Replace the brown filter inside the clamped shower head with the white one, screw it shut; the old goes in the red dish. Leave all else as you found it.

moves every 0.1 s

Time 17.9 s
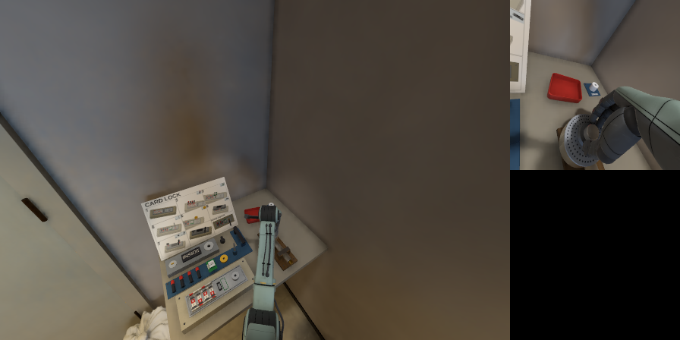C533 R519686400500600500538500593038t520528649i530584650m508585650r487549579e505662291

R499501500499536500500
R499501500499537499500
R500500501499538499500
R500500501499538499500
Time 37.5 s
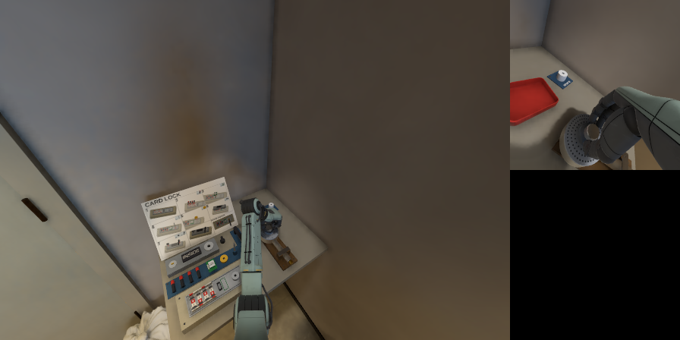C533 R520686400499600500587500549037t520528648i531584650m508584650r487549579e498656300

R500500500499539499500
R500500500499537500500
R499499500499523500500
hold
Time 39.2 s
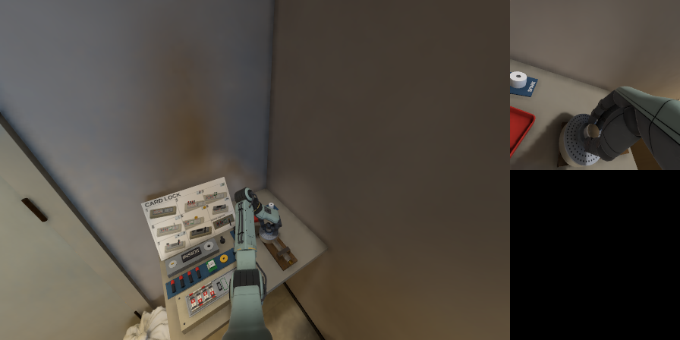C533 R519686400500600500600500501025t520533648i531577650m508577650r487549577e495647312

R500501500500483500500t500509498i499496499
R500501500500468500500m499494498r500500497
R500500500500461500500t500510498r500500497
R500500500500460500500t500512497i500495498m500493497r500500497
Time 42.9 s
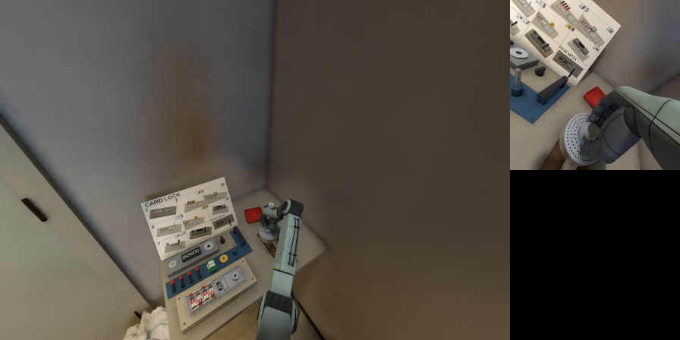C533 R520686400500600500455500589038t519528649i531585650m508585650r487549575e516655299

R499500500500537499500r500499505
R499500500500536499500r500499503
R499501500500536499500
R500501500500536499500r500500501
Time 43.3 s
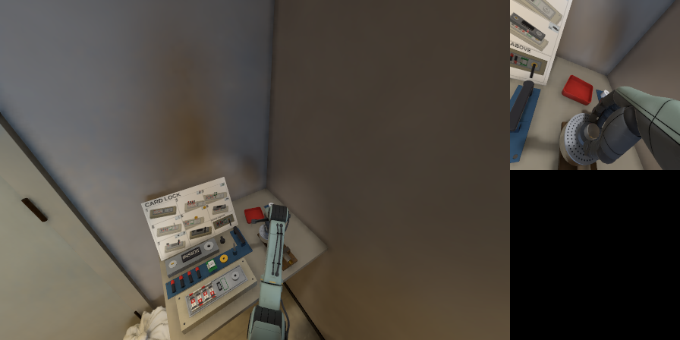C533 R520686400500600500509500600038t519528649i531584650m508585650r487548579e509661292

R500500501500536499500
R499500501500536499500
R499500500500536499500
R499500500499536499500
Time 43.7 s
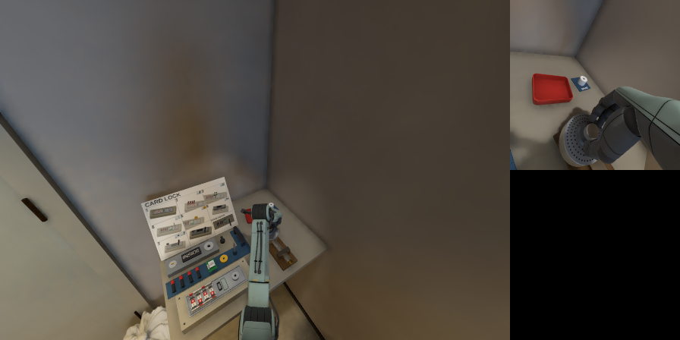C533 R520686400500600500561500579038t519528649i531584650m508585650r487549580e502661292

R499500501499537499500
R499500501499538499500
R500500501499539499500
R500500501499539500500
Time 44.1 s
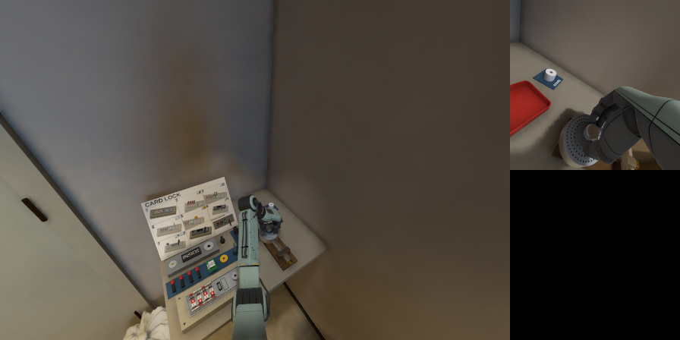C533 R520686400500600500595500532038t519528649i531584650m508585650r487549580e497655302

R499500500499539500500
R499499500499528499500
R499499500
R500499499499502500500
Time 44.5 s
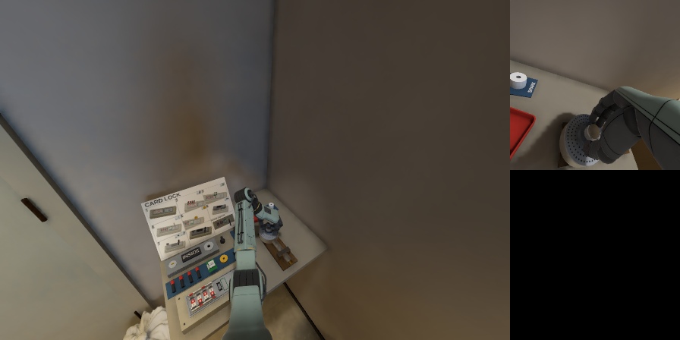C533 R520686400500600500600500500038t519528649i531584650m508585650r487549580e494647311

hold
Rt501501500m500499500
Rt501504500i500496500m500495500
Rt500505500
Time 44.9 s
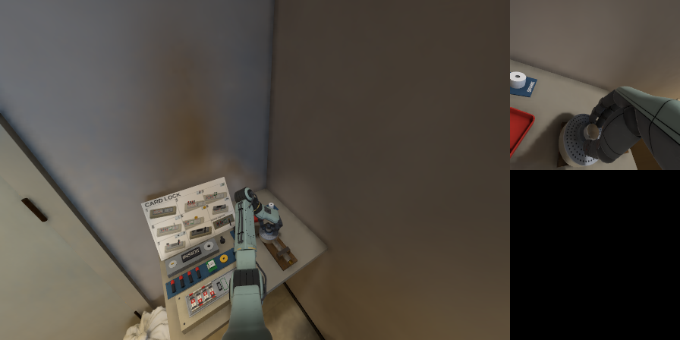C533 R520686400500600500600500500033t520530649i531582650m508582650r487549580e494646312

Ri500496500m500495500
R500500500t500504500i500496500m500494500
Rt500499500i500496500
Ri500496500m500494500
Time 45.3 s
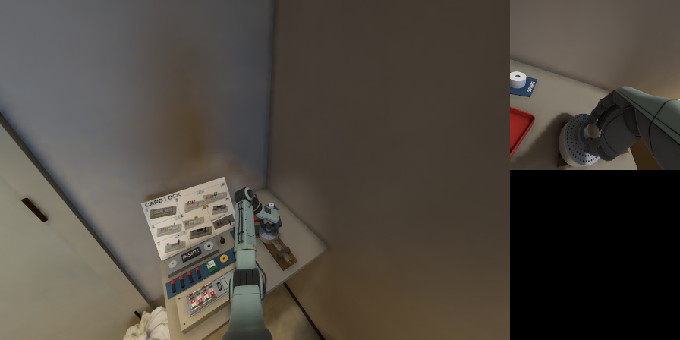C533 R520686400500600500600500500027t519531649i531578650m508577650r487549580e494646312

Ri500495500m500500499
Rt500503500i499500500m500498499
Rt501509498i499499499m499496498r500500498
Rt501512497i499497498m499494498r500500496
R500500500500488500500t501510498
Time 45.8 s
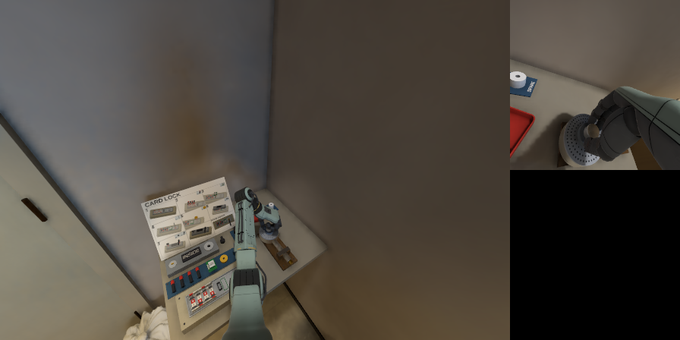C533 R520686400500600500600500500024t520533648i531577650m508576650r487549578e495646312

R500500500500472500500m500494498r500500496
R500499500500464500500t500509498i499496499r500500497
R500500500500463500500t500511497i499495499m500494498r500500497
R500500500501463500500t500512497i499494499m500493498r500501497
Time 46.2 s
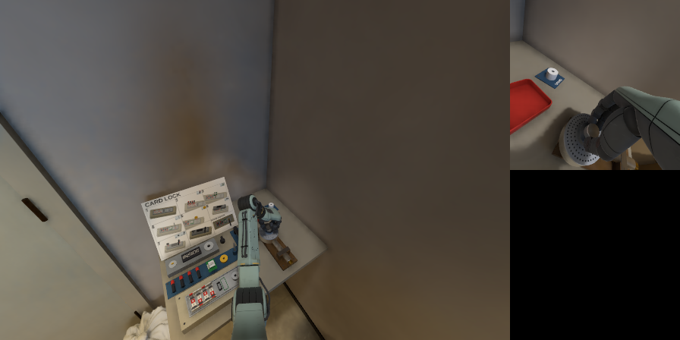C533 R519686400500600499588500548024t520534648i530577649m508575650r487549573e497656301

R500500500501462500500t500513497r500501497
R500500500500462501500t499513497r500501497
R500500500500464501500m500493497r500501497
R500500500500464500500r500501497
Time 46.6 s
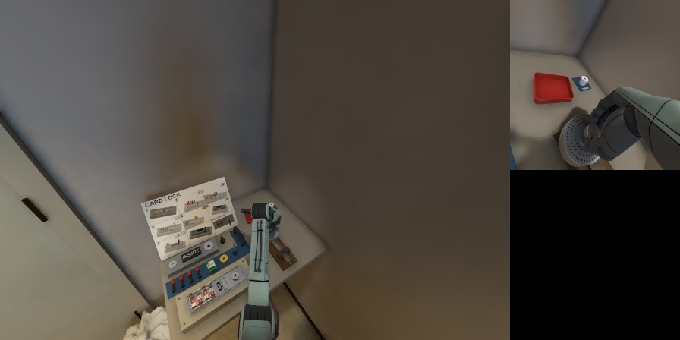C533 R519686400500600499548501588023t520534648i530576650m508575650r487550570e503661293

R500500499500464500500
R500500499500464501500
R500500500500464501500
R500500500500464501500
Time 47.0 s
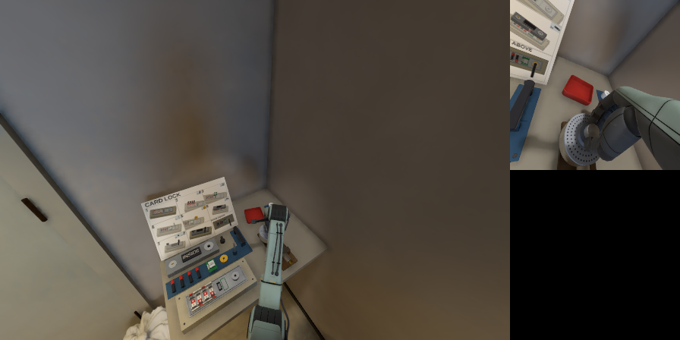C533 R520686400501600499494501600023t520534648i530576650m508575650r487551568e510660292

R500500499500464501500
R500500499500464501500
R500500500500463500500
R500500500500462500500
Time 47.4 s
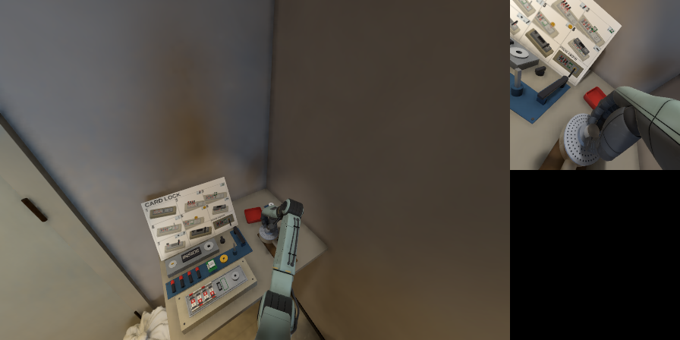C533 R520686400501600500442500581023t520534648i530576650m508575650r487551568e517654300

R500500499500462501500
R501500500500463501500
R500500500499464500500
R500500500500469500500
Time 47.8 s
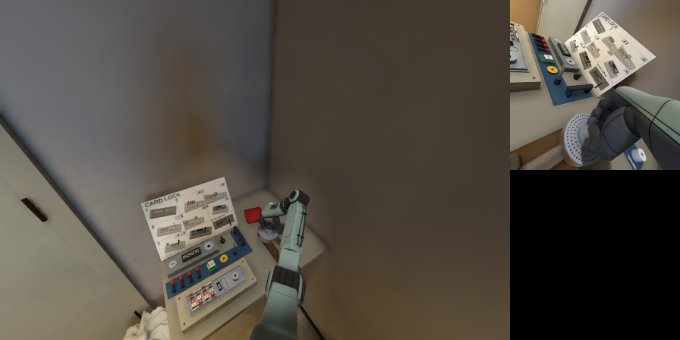C533 R520686400500600501407500537023t519534648i530576650m508575650r487551568e523641313

R500500499500482500500
R500499499
hold
hold
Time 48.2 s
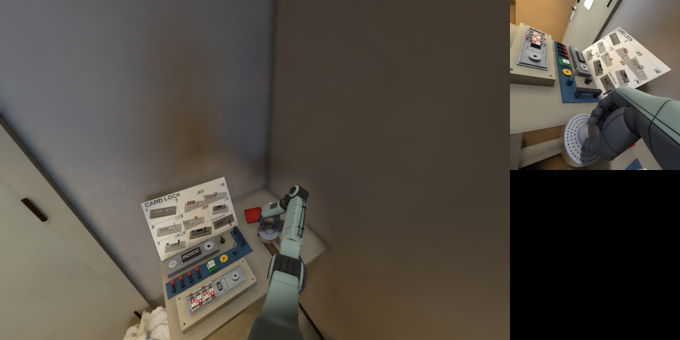C533 R520686400500600501402500521023t519534648i530576650m508576650r487551568e524637317

Rt499509498i500496499m500495498r500501500
R500500500500501500500t500502500i500499500m500498500r500501500
R500500500500503500500t500499500i500501500m500501500r500499500
R500500499500506500500r500499500
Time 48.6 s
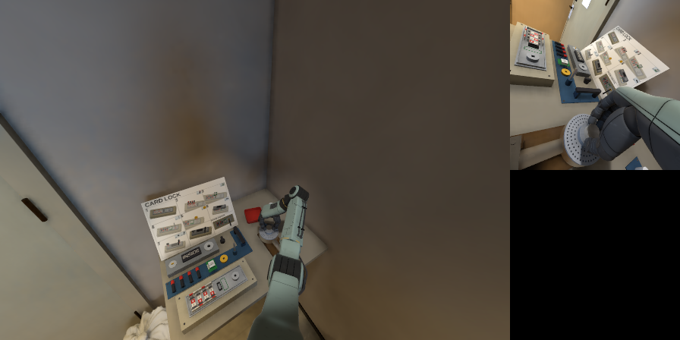C533 R520686400500600500403500524026t519532649i531577650m508577650r487551568e524637317

R501500499500517500500t500499500i500501500
R500500500500529500500i500501500m500501500
R500500500500535500500t500497500i500504500m500503500
R500500499500538500500t500495500i500506500m500507499r500499504
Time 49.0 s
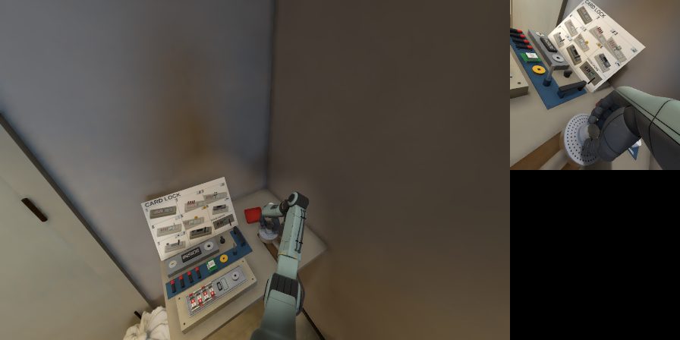C533 R520686400500600500423500564030t519531649i531580650m508580650r487550568e521648307

R500500499501539500500t500496500m500507499r500499506
R499500500501538499500m500504500r500499506
R499500500500537499500r500499507
R499501501500536500500m500499500r500499506
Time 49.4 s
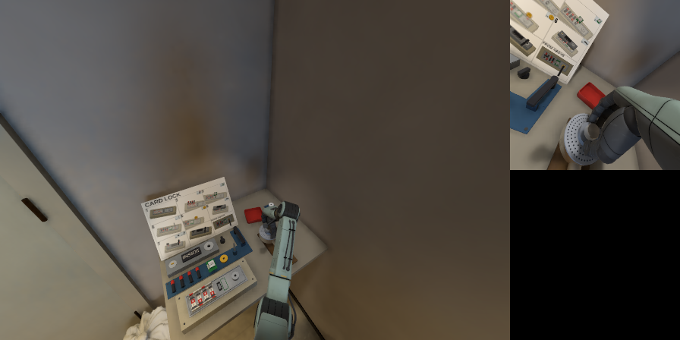C533 R520686400500600500471500596038t519528649i531584650m508585650r487549576e514658296

R500501501500536500500
R500500500500536499500r500500502
R499500500500536499500r500500501
R499500500500536499500
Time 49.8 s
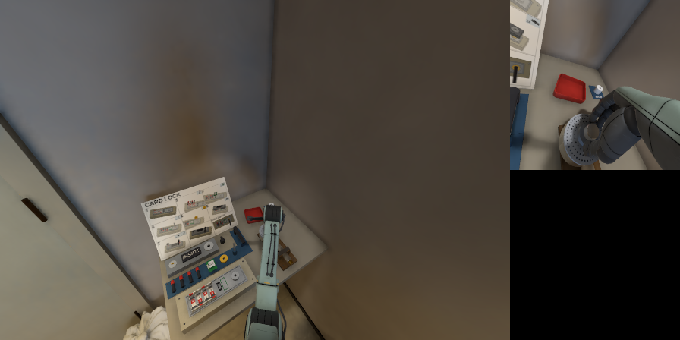C533 R520686400500600500527500596038t519527649i531584650m508585650r487548579e507661291

R499501500500536499500
R499501501499536499500
R499500501499537499500
R499500501499537499500
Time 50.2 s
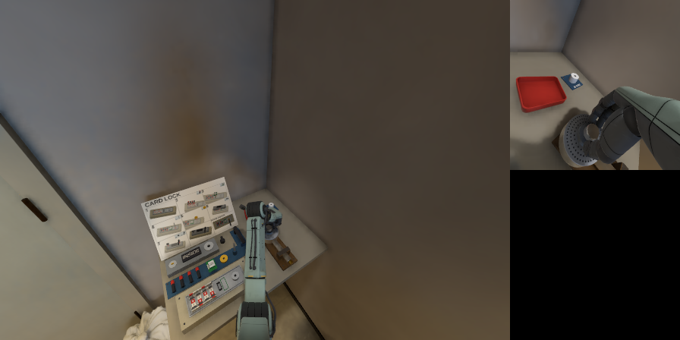C533 R520686400500600500574500567038t519527649i531584650m508585650r487548579e500660295

R499501500499538499500
R500500500499539500500
R500499501499540500500
R500499501499537499500
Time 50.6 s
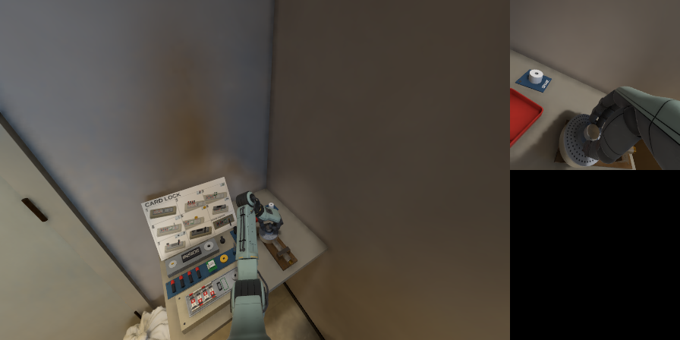C533 R520686400500600501599500514038t519527649i531584650m508584650r487548579e496651306

R499499500499522499500
R499499499499507500500
R500499499499501500500
hold
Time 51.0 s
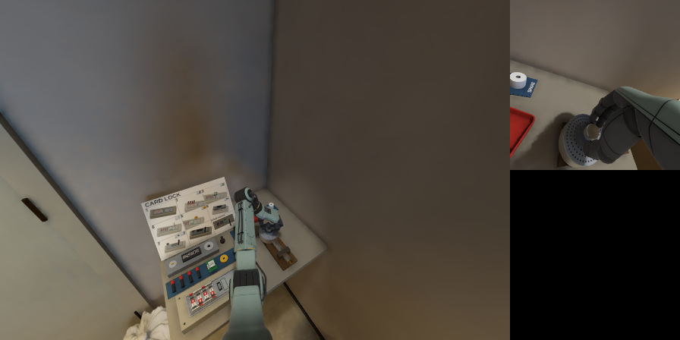C533 R520686400500600500600500501038t519527649i531584650m508584650r487548579e494647312

hold
hold
hold
Rt501504500i500496500m500497500
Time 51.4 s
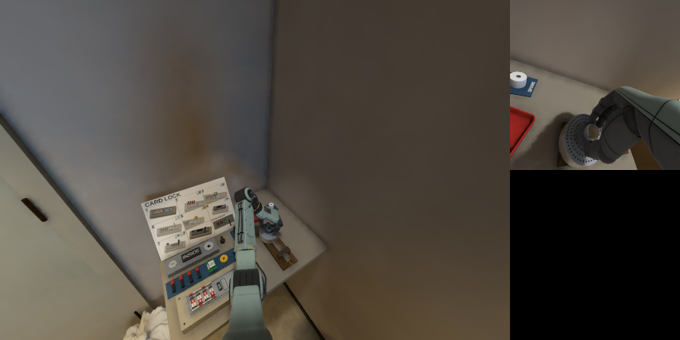C533 R520686400500600500600500501038t519527649i531584650m508584650r487548579e494646312

Rt501505500i500495500m500495500
Rt500505500i500495500
Rt500504500i500495500m500495500
Rt500501500i500495500m500495500
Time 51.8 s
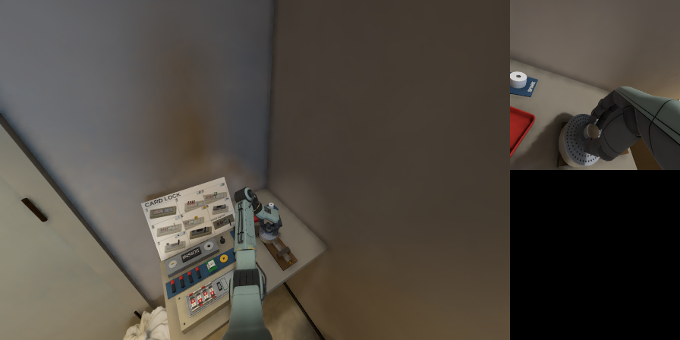C533 R520686400500600500600500501027t519532649i531578650m508578650r487548579e494646312

Rt500499500i500495500m500495500
Ri500500499m500495500
Rt501506499i499497499m500499499
Rt501513497i499495498m500498498r500500497
Rt501515497i499494499m500497498r500500496
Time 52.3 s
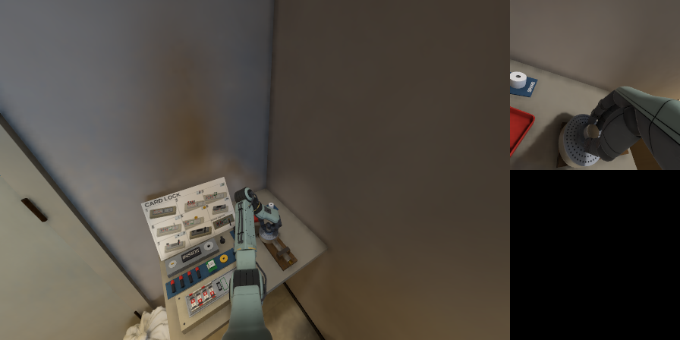C533 R520686400500600500600500501025t519533649i531577650m508576650r487548579e494646312

R500500500500496500500t501510498
R500500500500488500500r500500496
R500500500500478501500
R500500500500468501500t501510497r500500497
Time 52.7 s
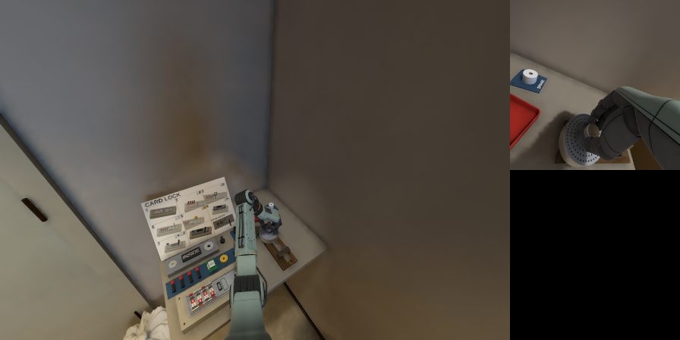C533 R519686400500600499598500519024t520534649i531577650m508576649r487548574e495650307

R500500500500462500500t501511497i499493498m500496498r500501497
R500500500501460500500t501513497m500495498r500501497
R500500500501461501500i499492498r500501497
R500500500500463501500r500501497
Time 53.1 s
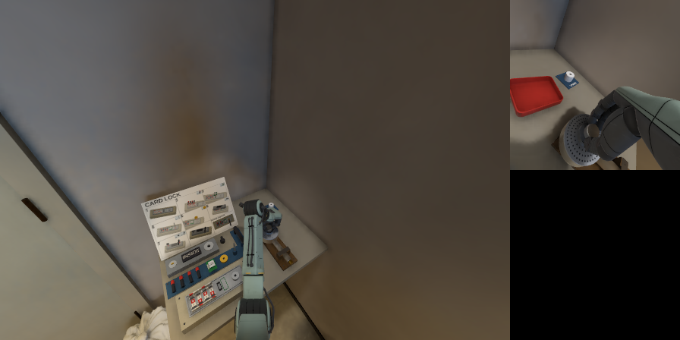C533 R520686400500600500570500571023t520534648i531577650m508576649r487549570e500659295

R500500500500464500500
R500500500500464500500r500501498
R499500500500463501500
R500500500500463501500
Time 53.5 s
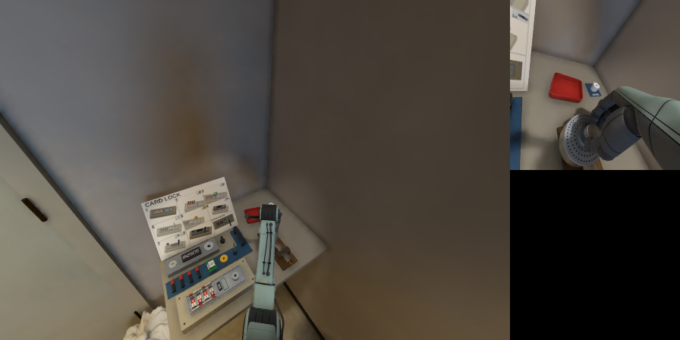C533 R520686400500600499522500598023t519534649i531576650m508576649r487551568e506661291

R500500500500464501500
R500500500500464500500
R500500500500464500500
R500500500500463501500
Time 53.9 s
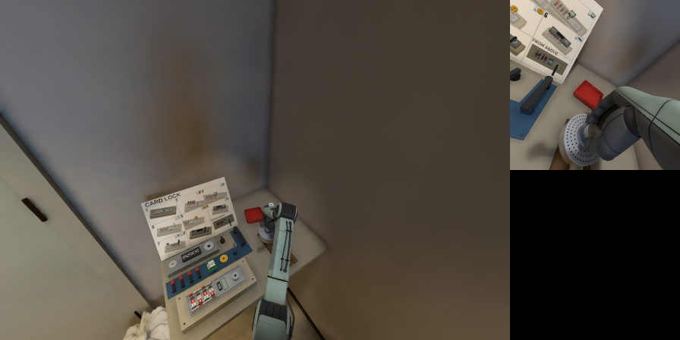C533 R520686400501600500467500594023t519534649i531576650m508576649r487551567e513658295

R500500500499463501500
R500500500499462500500
R500500500500461500500
R500500500500462500500
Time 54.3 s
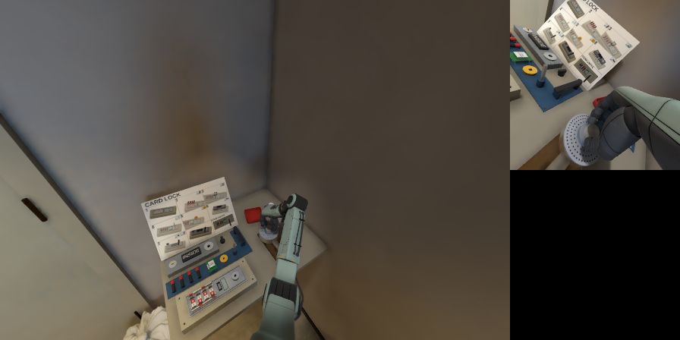C533 R520686400501600500420500560023t520534649i531576650m508576649r487551567e521648307

R500500500500464500500
R500500500499471500500
R500499500499485500500
R500499499500496500500
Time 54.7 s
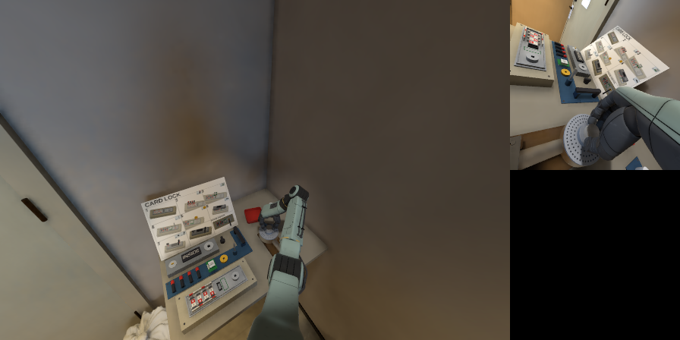C533 R520686400500600500403500522023t520534649i531577650m508576649r487551567e524636317

hold
hold
R500500500t500508498i499495499m500497499r500501500
Rt500501500i500499500m500499500r500501500
R500500500500502500500t500499500i500501500m500501500r500499500
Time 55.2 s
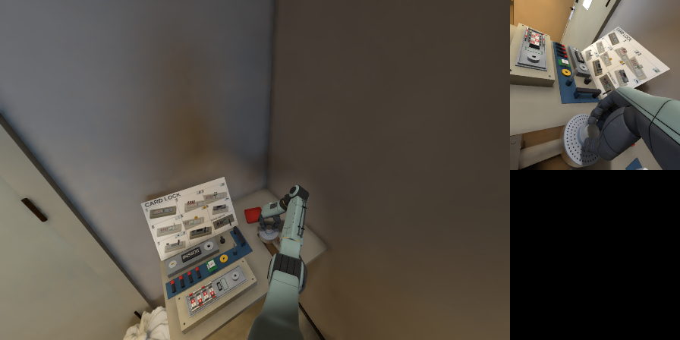C533 R520686400500600500402500522024t519533649i531577650m508576650r487551567e524636317

R500500500500506500500r500499500
R500500500500518499500t500499500i500501500m500501500
R500500499500529499500i500501500m500501500
R500500499500535500500t501496500i500504500m500504500
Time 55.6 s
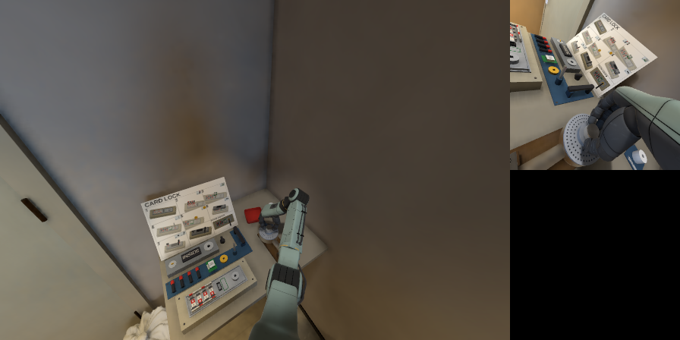C533 R520686400501600500412501547027t519531649i531578650m508578650r487550567e522644310

R500500499500538500500t501495500i500507500m500507500r500499505
R499501500501538500500t500496500i500505500m500506500r500499506
R499501500501538500500t500499500r500499506
R500500500500537500500m500501500r500499507
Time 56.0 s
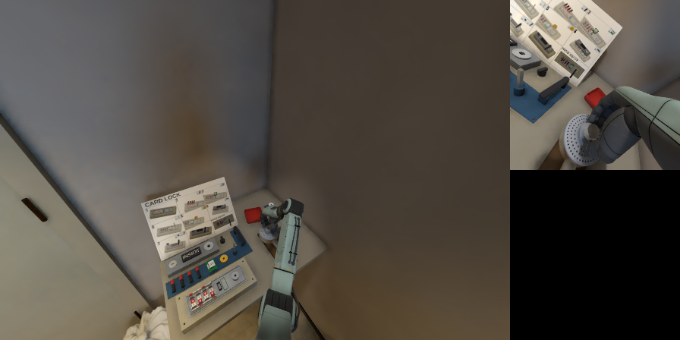C533 R520686400500600500452500588038t520527649i531584650m508585650r487549573e516656298

R499500500500536499500r500499506
R499500500500536499500
R499501500500536499500r500500502
R500501500500536499500
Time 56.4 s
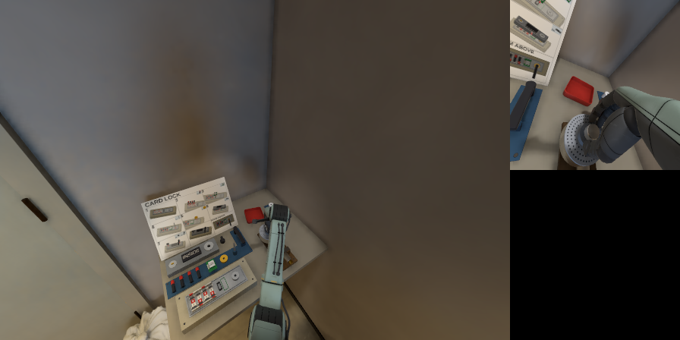C533 R519686400500600500506500600038t520528649i531584650m508585650r487548579e508661292

R500500501500536499500r500500501
R499500501500535499500
R499501500499536499500
R499501500499537499500
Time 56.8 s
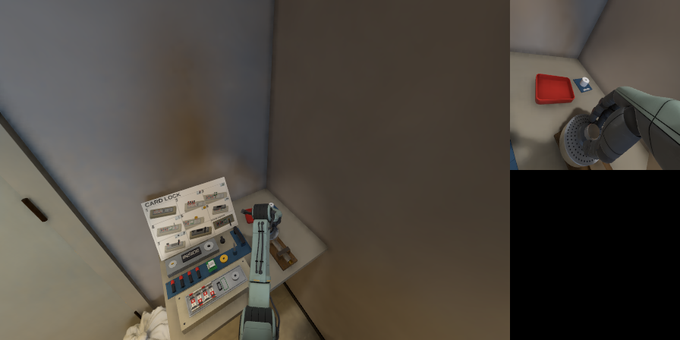C533 R519686400499600500558500582038t520528649i531584650m508585650r487548580e502661293

R499500501499537499500
R500500501499538500500
R500500501499539500500
R499500500499539499500
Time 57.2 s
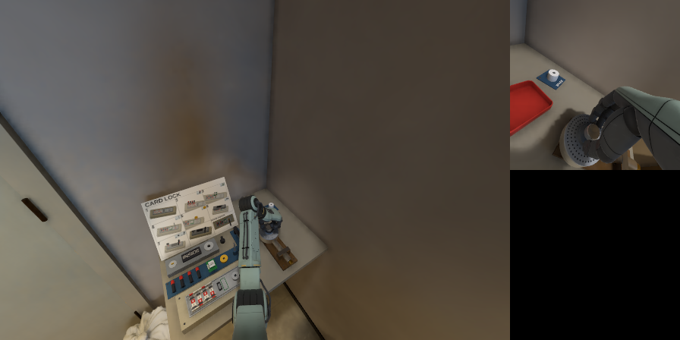C533 R520686400499600501593501536038t520528649i531584650m508585650r487548580e497654303

R499500500499536499500
R499499500499523499500
R500499500
hold
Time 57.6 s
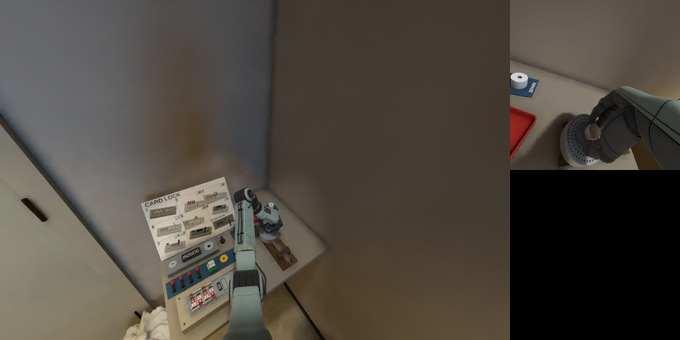C533 R519686400500600501600500501038t520528649i531584650m508585650r487548580e494647311

hold
Rt500502500i499497500m500498500
Rt500506500i499493500m500495500
hold
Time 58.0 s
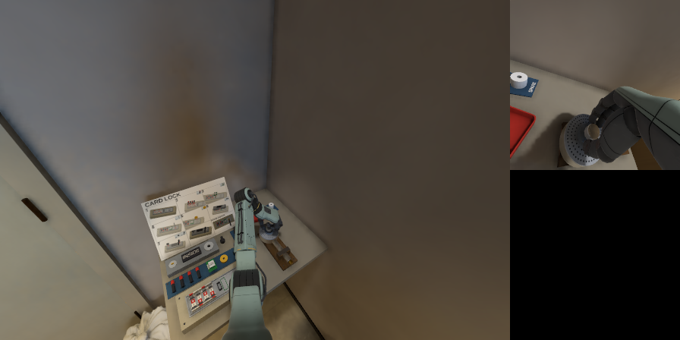C533 R519686400500600500600500501033t520530649i531581650m508583650r487548580e494647311

Rt500505500i500493500m500495500
Rt500505500i500493500m500495500
Rt499500500i500498499m500495500
Rt500503499i500497499m500499500
